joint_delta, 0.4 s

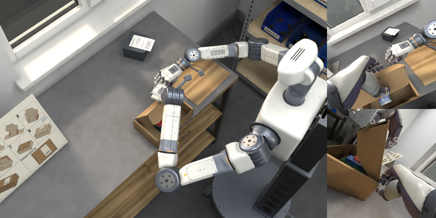R joints 50 25 -60 80 102 -38 -54, 592 53 859, 14 51 -85, 23 82 53, 15, tips 15 32 124, 21 62 125, 4 62 125, -13 62 122, -27 65 109. L joints 54 44 -45 119 59 -86 54, 514 131 975, -12 -25 -96, -98 16 8, 59, tips 15 -8 124, 21 -82 125, 4 -83 125, -13 -84 121, -28 -87 109. Torso joints 659. Base. Camera 8 929 2538, 27 -41 -87, -82 -57 1

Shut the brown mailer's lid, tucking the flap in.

R504502479513496521515501t500500499i500500500m500500500r500500500l500500500 L445517423601299501536516t500508500i500492500m500492500r500492500l501496500 B500500500
